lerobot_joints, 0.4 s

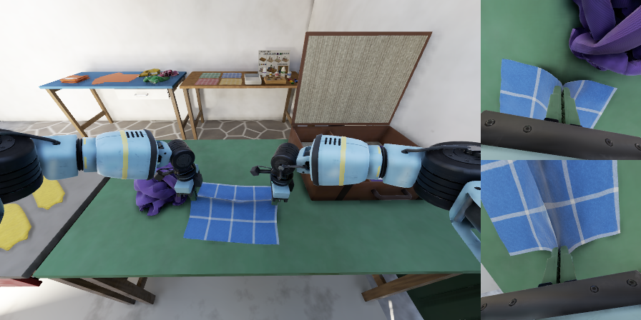R joints 109 27 -108 90 -91 71 -23, 515 -127 869, 0 1 -100, 100 -6 0, 2. L joints 116 29 -118 87 97 -65 -38, 535 177 868, 0 -1 -100, 100 -6 0, 2. Torso joints 454. Base. Head 0 41. Camera 169 0 1377, 75 0 -66, 0 -100 0
{"right_j1.pos": 109.2, "right_j2.pos": 26.8, "right_j3.pos": -107.5, "right_j4.pos": 89.5, "right_j5.pos": -90.7, "right_j6.pos": 71.2, "right_j7.pos": -23.3, "right_grip.pos": 2, "left_j1.pos": 115.6, "left_j2.pos": 29.2, "left_j3.pos": -117.7, "left_j4.pos": 86.7, "left_j5.pos": 96.7, "left_j6.pos": -64.8, "left_j7.pos": -38.4, "left_grip.pos": 2, "t1.pos": 454.1, "forward.pos": 0.0, "left.pos": 0.0, "turn_left.pos": 0.0, "pan.pos": -0.1, "tilt.pos": 41.4}

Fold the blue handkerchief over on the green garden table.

{"right_j1.pos": 117.2, "right_j2.pos": 29.7, "right_j3.pos": -104.9, "right_j4.pos": 95.6, "right_j5.pos": -85.0, "right_j6.pos": 77.5, "right_j7.pos": -22.4, "right_grip.pos": 0, "left_j1.pos": 123.8, "left_j2.pos": 31.8, "left_j3.pos": -115.1, "left_j4.pos": 93.3, "left_j5.pos": 100.8, "left_j6.pos": -71.8, "left_j7.pos": -35.3, "left_grip.pos": 1, "t1.pos": 453.9, "forward.pos": 0.1, "left.pos": 0.0, "turn_left.pos": 0.0, "pan.pos": -0.1, "tilt.pos": 41.5}
